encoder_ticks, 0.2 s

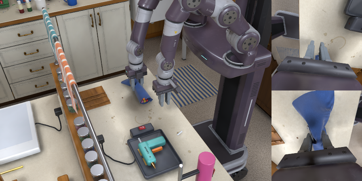R joints -19 40 28 89 -1 22 -71, 439 -57 836, 0 0 -100, -100 -2 0, 35. L joints -9 39 10 121 2 10 -82, 381 136 870, 0 -1 -100, 100 2 0, 20. Torso joints 726. Base. Camera 823 1033 1780, -25 -72 -64, -93 36 -4
1828,2504,2371,3060,2041,2301,1239,35,1943,2486,2157,3430,2073,2167,1114,20,726,0,0,2048

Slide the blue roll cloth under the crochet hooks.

1831,2525,2372,3045,2049,2293,1226,27,1943,2487,2157,3430,2073,2168,1115,20,726,0,0,2048
